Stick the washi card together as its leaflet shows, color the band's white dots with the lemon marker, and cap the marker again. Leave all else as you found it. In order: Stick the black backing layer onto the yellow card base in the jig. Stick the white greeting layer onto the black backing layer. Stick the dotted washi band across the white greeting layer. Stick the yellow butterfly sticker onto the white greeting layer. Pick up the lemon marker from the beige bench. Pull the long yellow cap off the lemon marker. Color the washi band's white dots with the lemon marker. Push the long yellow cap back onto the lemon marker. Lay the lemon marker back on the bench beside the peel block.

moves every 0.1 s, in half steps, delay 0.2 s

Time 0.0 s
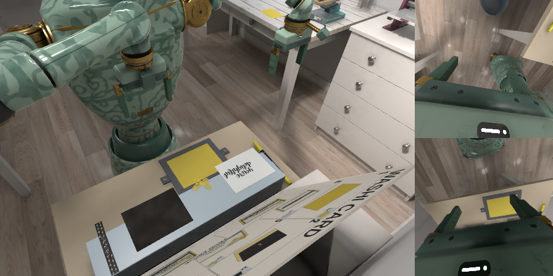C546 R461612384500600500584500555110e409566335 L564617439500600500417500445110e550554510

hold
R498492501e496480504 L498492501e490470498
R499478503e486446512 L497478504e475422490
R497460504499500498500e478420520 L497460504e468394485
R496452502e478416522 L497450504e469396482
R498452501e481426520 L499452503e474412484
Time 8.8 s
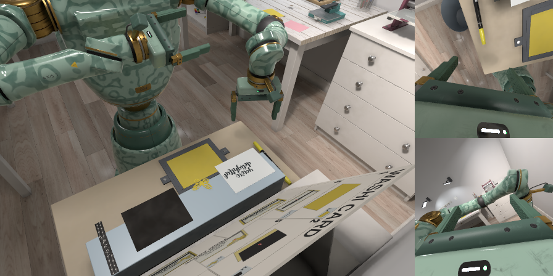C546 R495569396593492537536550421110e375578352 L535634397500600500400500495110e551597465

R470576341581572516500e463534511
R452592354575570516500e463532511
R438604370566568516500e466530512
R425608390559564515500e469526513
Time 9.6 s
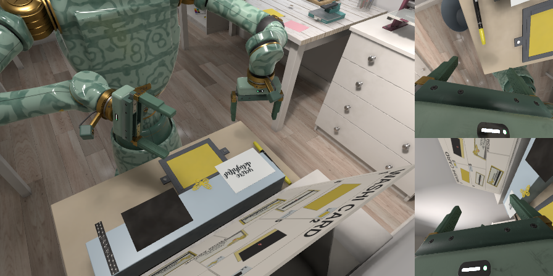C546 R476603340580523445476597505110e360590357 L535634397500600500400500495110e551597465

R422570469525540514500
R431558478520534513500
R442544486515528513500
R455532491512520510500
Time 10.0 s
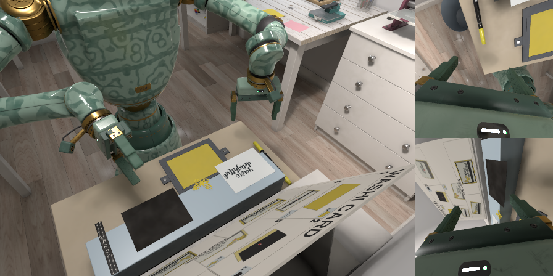C546 R459620331557544431473590534110e355593359 L535634397500600500400500495110e551597465

R469522495507514505500
R483510497504508503500
R493502499
hold
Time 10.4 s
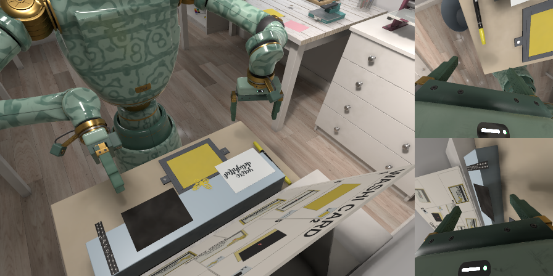C546 R451626329545552427473586544110e354594360 L535634397500600500400500495110e551597465

hold
hold
R501500502
R502502499495500498460 L500498500500500500460
R505510491484500490460 L500498500500500500460
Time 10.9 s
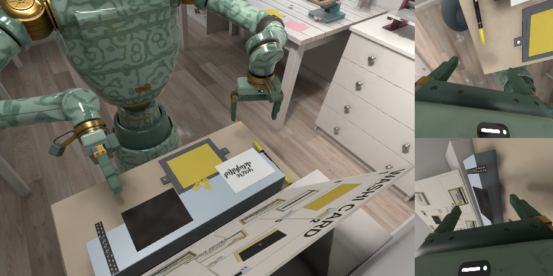C546 R450627329545552427473585545110e354594360 L535634397500600500400500495110e551597465

R508516485471500483460e499526512 L498498501500500500460
R508520485468500480460 L498500501500500500460
R509518487467500478467 L501500502500500500460
R509518487467500478500 L501500502500500500469
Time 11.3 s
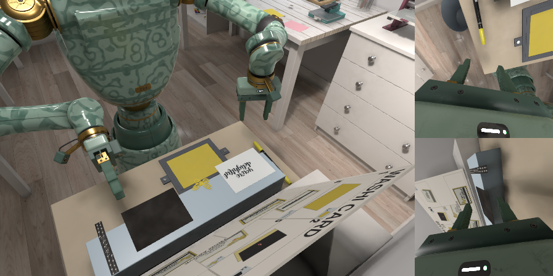C546 R452630326549535420482594530029e354599362 L535634397500600500400500495031e551597465

R510518484465500479500
R511518481469500482500
R514516479475500486500
R516510474487498491500
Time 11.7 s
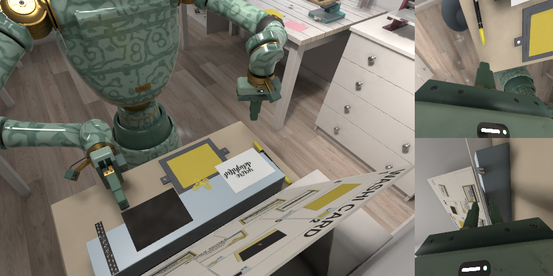C546 R454634323552508415496600506024e356608365 L535634397500600500400500495000e551597465

R516504474494500496500e521500492
R508498485
R503498496500500500500
hold
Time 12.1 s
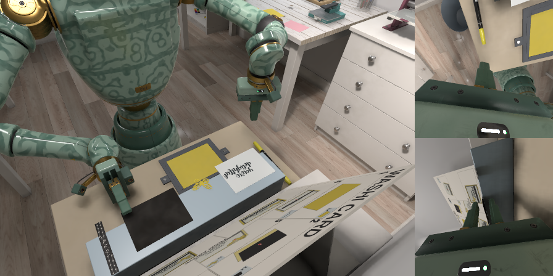C546 R457635318552500415500600500024e361609365 L535634397500600500400500495000e551597465

L498498501
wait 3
R499496503
hold
hold
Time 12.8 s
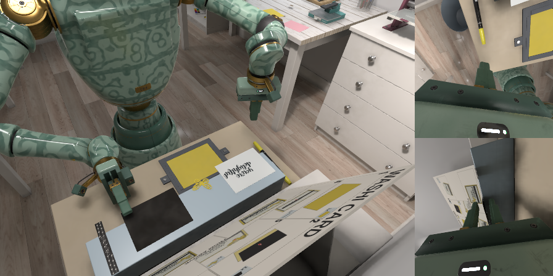C546 R457635318552500415500600500024e360609365 L535634397500600500400500495000e551597465

R500500500500500500476
hold
hold
hold
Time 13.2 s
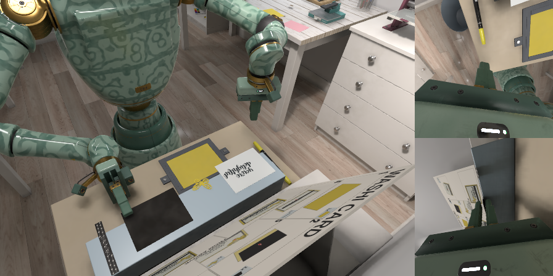C546 R457635318552500415500600500000e360609365 L535634397500600500400500495000e551597465

hold
R500496500496500506500
R500494500490500516500
R500490500486500521500
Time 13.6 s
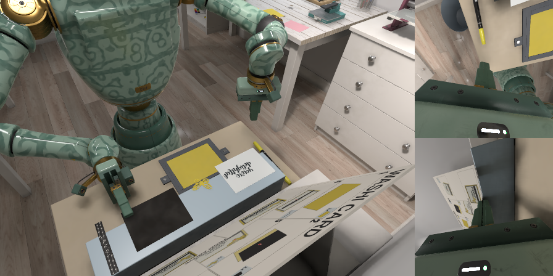C546 R457635318552500415498600499000e360609364 L535634397500600500400500495000e551597465

R500488500486500521500
R500490500492500515500
R500494500496500506500
R500498500
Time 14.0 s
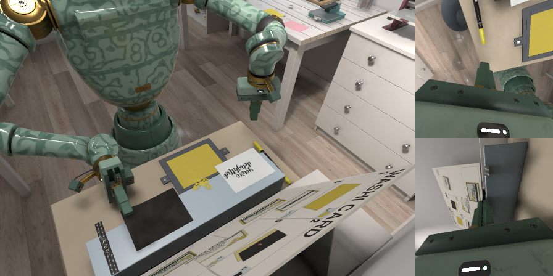C546 R457633318552500415484598491000e361607363 L535634397500600500400500495000e551597465

hold
hold
R501490502496500511500
R503478501494500519500
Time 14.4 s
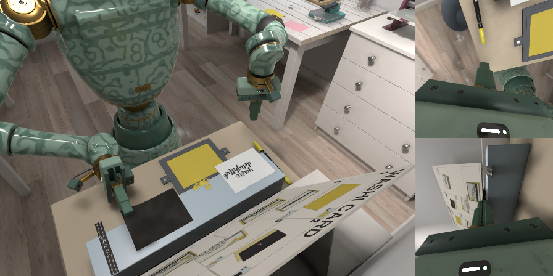C546 R457633318552500415484598490000e361607363 L535634397500600500400500495000e551597465

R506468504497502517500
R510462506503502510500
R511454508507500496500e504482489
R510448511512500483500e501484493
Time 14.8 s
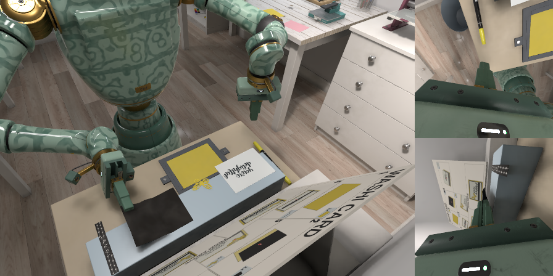C546 R459627319551504414473596489000e361604362 L535634397500600500400500495000e551597465

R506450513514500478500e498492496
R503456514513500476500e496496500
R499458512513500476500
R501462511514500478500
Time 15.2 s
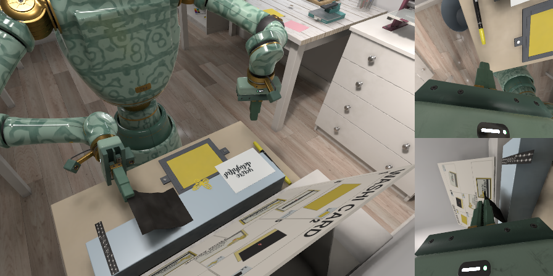C546 R460617321552505415487599498000e360602361 L535634397500600500400500495000e551597465

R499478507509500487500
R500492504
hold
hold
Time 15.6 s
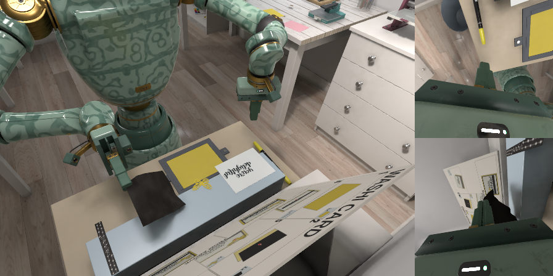C546 R460612323552505415497600504000e360601361 L535634397500600500400500495000e551597465

R481502538
R463508579
R462510599e482532522
R479512602e503540521
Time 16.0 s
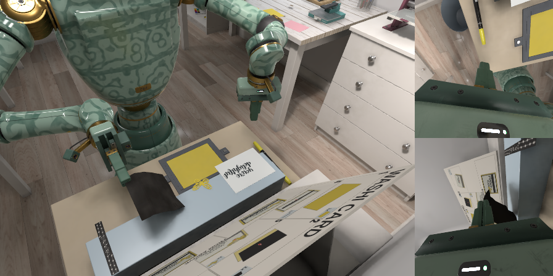C546 R456613331553505415497600505000e357604363 L535634397500600500400500495000e551597465

R513516594500502500500e539556521
R545518587503502501500e571570523
R569518577e594572527
R580518567503500501500e602564530
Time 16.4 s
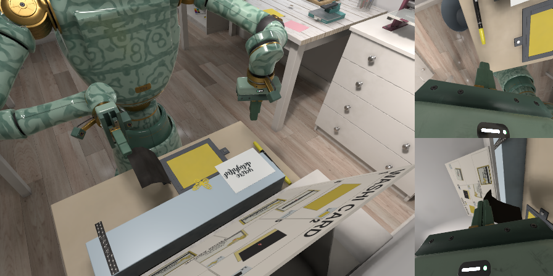C546 R458617350552506415497600505000e363615367 L535634397500600500400500495000e551597465

R585518563e603552536
R585518563503500501500e601544542
R583518564504500503500e598536545
R578516559e589526545
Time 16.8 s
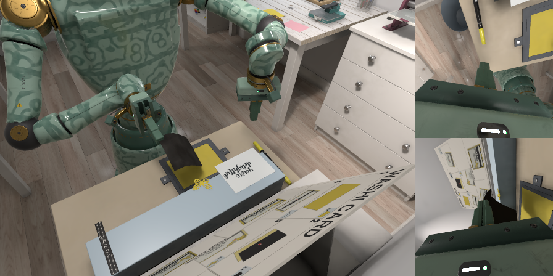C546 R476621364552508415496600507000e385627375 L535634397500600500400500495000e551597465

R550510538
hold
R499500503
hold
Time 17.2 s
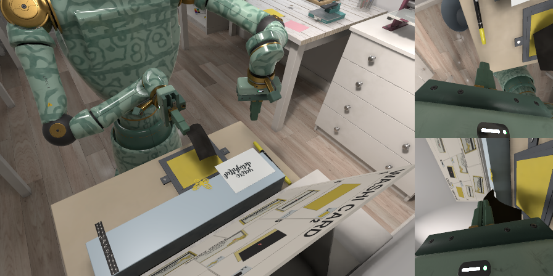C546 R487623372551510415495600508000e397630382 L535634397500600500400500495000e551597465

R498502501501498502500
R490522498506500504500
R482544495512500505500 L494500496
R479554493515500508500 L469506477
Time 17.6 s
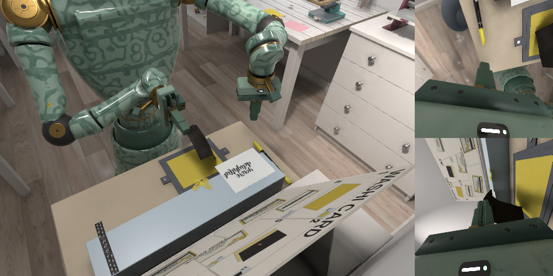C546 R486625372552512415494599510000e396631382 L535634397500600500400500495000e551597465

R476554487516500510500 L443510457
R475550486521500512500e472500494 L428512449e461512439
R478548486526500516500 L427512447e456514439
R481544489529500519500 L427514447e452512439
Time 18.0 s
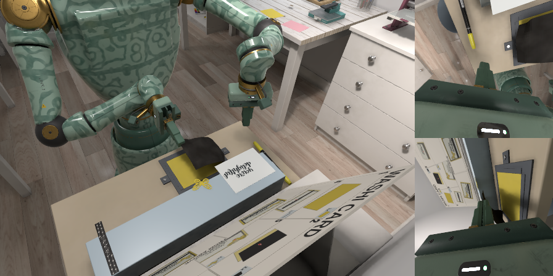C546 R481637370550526418487597522000e390632382 L525636389500600501400500495000e546598456

R484540490529500519500 L427514447e448510441
R486534494529500517500 L427514447
R489528496526500516500 L426514445
R495516498517500512500 L426512445
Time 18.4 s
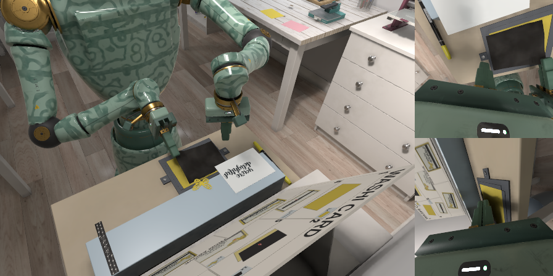C546 R478645367545549425475587542000e387632381 L509639378500600501400500495000e535600443

L430512450497500499500
L455506468
hold
hold
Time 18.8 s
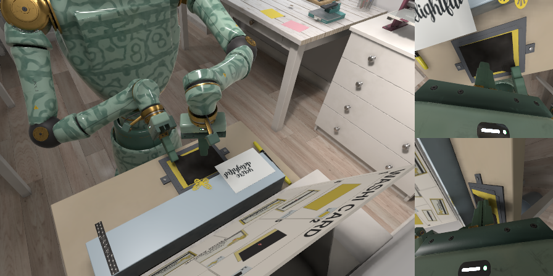C546 R477648367543557429470582548000e387632382 L496642368500600501400500495000e523600433

hold
R495500498
R489500496500498500500
R487500497
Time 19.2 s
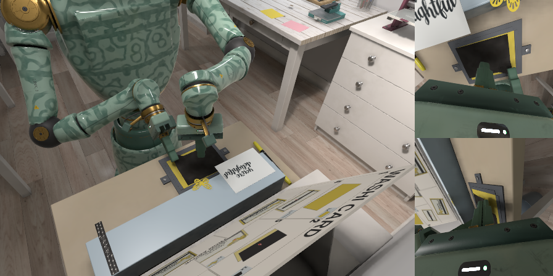C546 R477648367543557429470582548000e387632382 L496642368500600500400500495000e524600433

R487498497500498500500
hold
hold
hold
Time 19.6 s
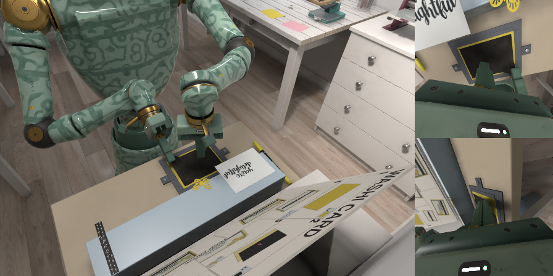C546 R474648366544557430470582548000e384632381 L496642368500600500400500495000e524600433

R500502500
R498506501 L498504501
R498504501 L494532501e487528506
L490560503e478544511
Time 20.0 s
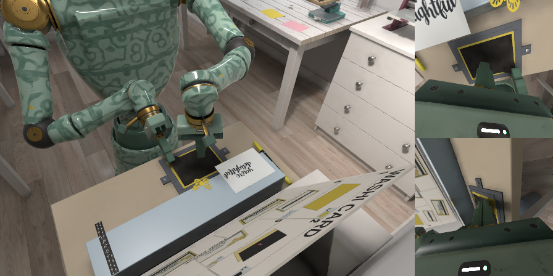C546 R474648366544557430470582548000e384632381 L496642368500600500400500495000e524600433

L490556503
L495532503
L498514501
hold
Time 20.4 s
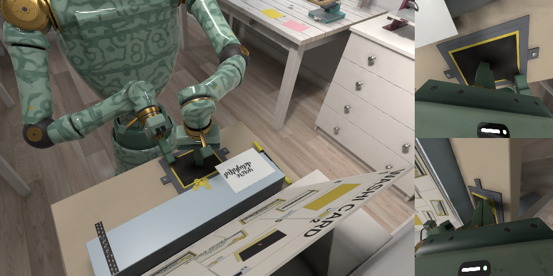C546 R474648366544557430470582548000e384632381 L494652368500600500400500495000e520607435

hold
L500496500
L504488504500502500500
L526486521498516501500
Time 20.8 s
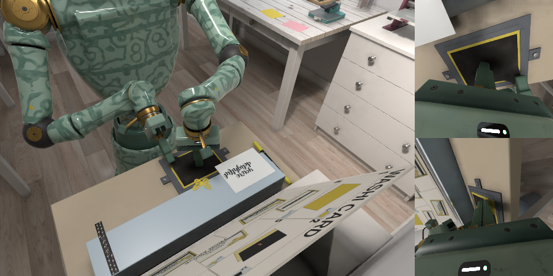C546 R474648366544557430470582548000e384632381 L494652368500600501400500495000e520607435

L545494536498526501500
L535508530500520500500
L512514512
L498512501502502499500
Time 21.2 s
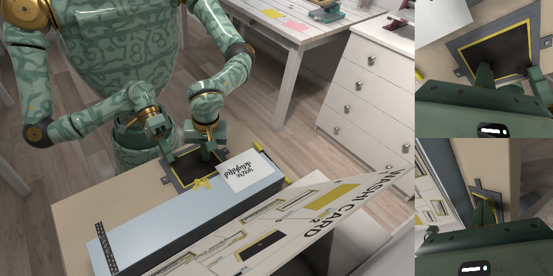C546 R474648366544557430469582548000e383632381 L501651374500600499400500508000e526608440

L500504500
L500496500
L503488496500502500500
L514486475500516500500
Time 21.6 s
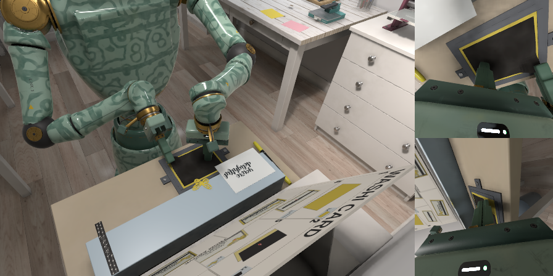C546 R474648366544557430470582548000e383632381 L501652374500600500400500509000e526608440

L525494456500526500500
L521506465500520500500
R500500500 L509514487
L500512500497502499500
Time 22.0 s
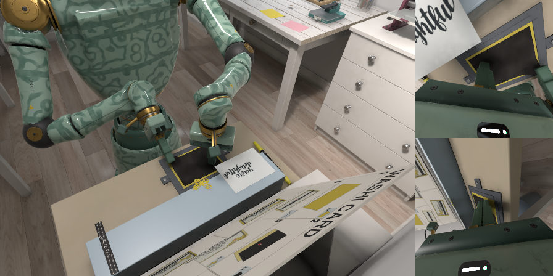C546 R474648366544557430470582548000e384632381 L505651367500600501402499521000e523606436

L498502501
L498494501
L494486496500502500500
L466486481500516500500
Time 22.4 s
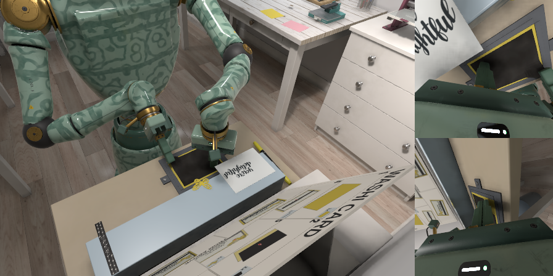C546 R474648366544557430470582548000e384632381 L505652367500600500403500522000e523607436

L440496465500528500500
L452508470500520500500
L481514489
L500510500
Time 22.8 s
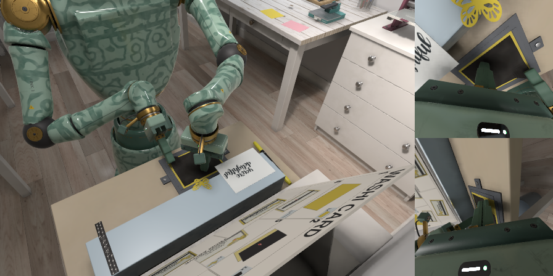C546 R474648366544557430470582548000e384632381 L496652362500600500406500535000e516604431

L501502502
L500494500e496504502
L495486498500504500500
L465486484499516498500
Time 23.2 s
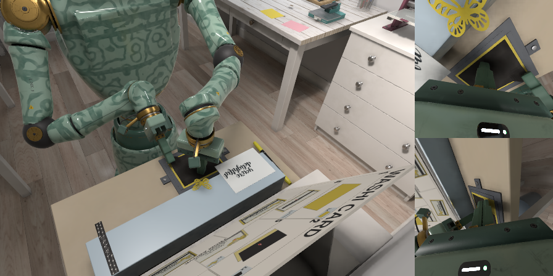C546 R474648366544557430470582548000e384632381 L496652362500600500406500535000e515605431

L439496472499526498500
L448506477500522500500
R500500500500498500510 L480514492
R501498502500500500508 L500512500
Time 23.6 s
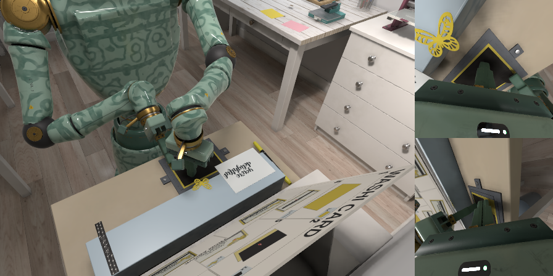C546 R474648366544557430470582548000e384632381 L487651357500600500412500548000e507603426

hold
hold
R500500500499500498500
R502498499490498494500
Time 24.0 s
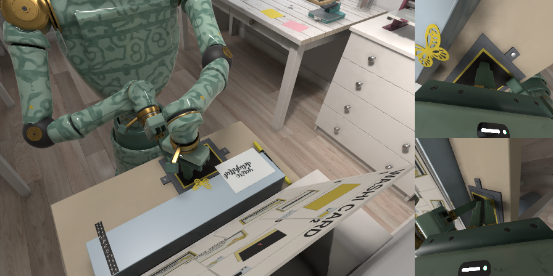C546 R474648366544557430470582548006e384632381 L487652357500600500413500549000e507603426

R501496497481500489500
R503494496478500486500
R502494499479500486504
R497492504487500491500
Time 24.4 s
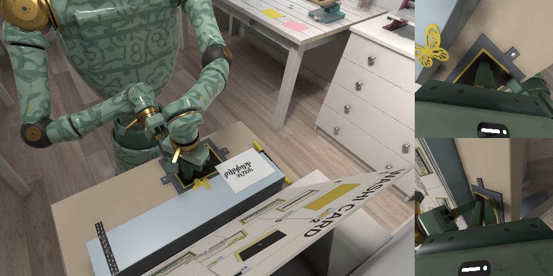C546 R475648366547546425475589538006e382631380 L487652357500600500413500549000e507603426

R495494507
R496496504
hold
hold
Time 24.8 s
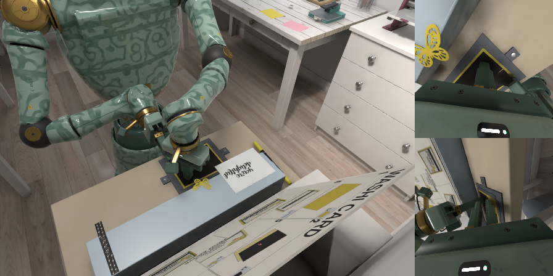C546 R474647367549539422479592533010e381632381 L487652357500600500413500549000e507603426

hold
R490492516e498502501
R478482524
R457472503507500505500 L501494502
R440466474516502510514 L498486505500496500500
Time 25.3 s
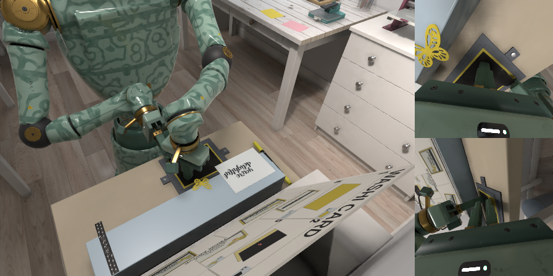C546 R472645369549539422479592533010e380632381 L487653357500600500413500549000e507603426

R433468451516504510500 L485486523500484500500
R437472440513502509500e438458466 L473496540500474500500
R446478431e435444459 L480510532500480500500
R453484423504502503500e435438463 L491516513500490500500
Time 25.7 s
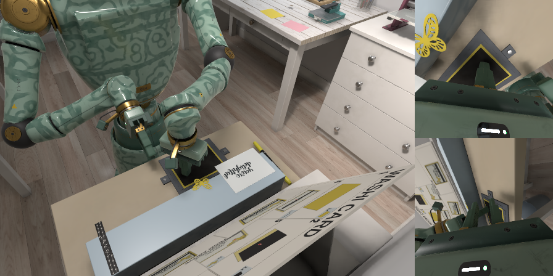C546 R459639361545551427473586543024e368627377 L484651361500600500408500540000e510606428

R456486419e436438469 L499512503
R460488424
R474494452 L501494502
R491496482 L496486506500498500500
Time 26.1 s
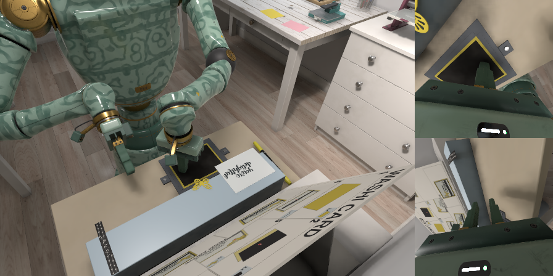C546 R450636344544552427473585545024e355614370 L483652363500600500406500535000e510607430

L484486526500486500500
L470496544500474500500
L477510534501478502500
L491516513
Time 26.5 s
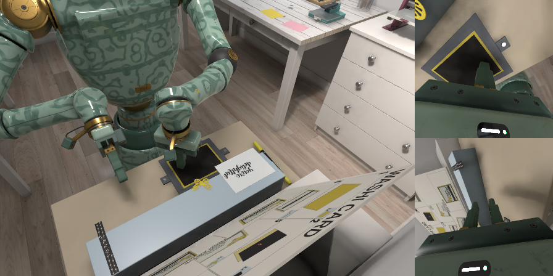C546 R449635342544552427473585545024e353612370 L480651368500600499403501526000e512608431

L499512503
hold
L498496501
L504488504500498500500
L537486520500486500500
